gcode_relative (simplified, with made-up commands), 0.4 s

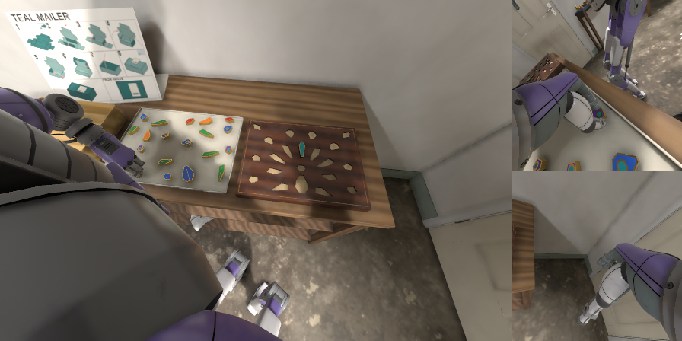R 401 -359 342, 1 0 -100, 99 -17 1, 96, tips 15 -12 123, 21 106 124, 4 106 125, -13 107 122. L 102 510 22, 0 0 -100, -15 99 0, 9, tips 15 -29 124, 16 -62 125, 7 -44 72, -10 -40 64. Base. Head 37 62. Camera 136 39 518, 38 29 -88, 61 -79 0

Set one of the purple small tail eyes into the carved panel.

T2 G91 G1 X-0.1 Y0.0 Z3.8 A0.0 B0.0 C0.0 S0.0
T2 M100 (thumb) 0.2 -2.3 -0.4
T2 M100 (index) -0.7 1.9 0.0
T2 M100 (middle) 0.1 -0.2 -4.4
T2 M100 (ring) 0.0 -0.6 -4.6
